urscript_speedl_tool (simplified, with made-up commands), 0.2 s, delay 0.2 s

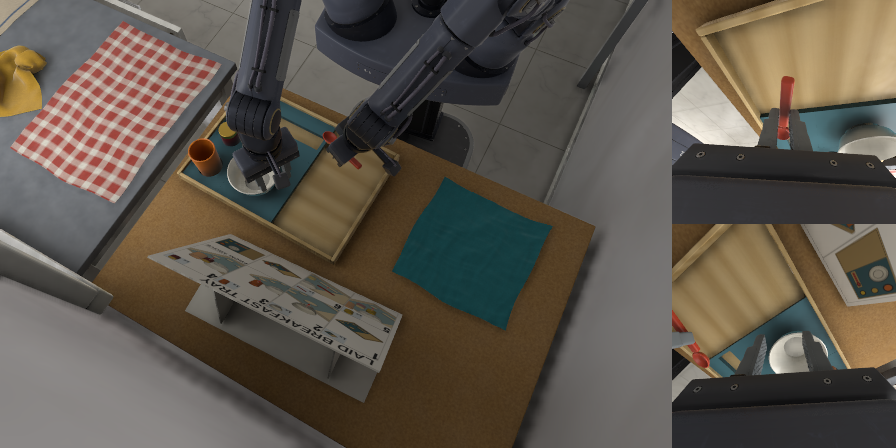R -152 871 447, 0 100 0, -86 0 -51, 45. L -8 921 540, -23 92 31, -76 3 -65, 13. Base. Camera 1792, -3 93 37, 100 3 0

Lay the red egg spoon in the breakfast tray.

right: speedl(in_tool([0.000, 0.000, 0.000, 0.00, 0.00, 0.00]), a=5)
right: rq_move(150)
left: speedl(in_tool([-0.198, 0.011, 0.117, -0.26, -0.03, -0.51]), a=5)
left: rq_move(248)
set_base([0.000, 0.000, 0.00])
